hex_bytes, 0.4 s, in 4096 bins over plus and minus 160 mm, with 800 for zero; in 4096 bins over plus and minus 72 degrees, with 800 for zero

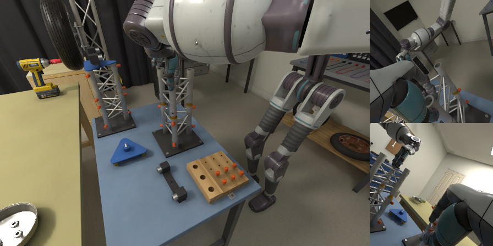R -166 310 977, -23 82 -52, -33 -57 -75, 12, tips 21 36 154, 23 81 155, 9 55 93. L -47 246 577, 2 99 14, -8 14 -99, 18, tips 21 -37 153, 34 -75 155, 9 -76 154. Base. Camera 1283, 0 60 80, 100 1 0

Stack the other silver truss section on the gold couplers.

800800800800800800E808008008008008008008008008007EB7E08817D48167F8F8F8118088017FB8197F3800800800800800800
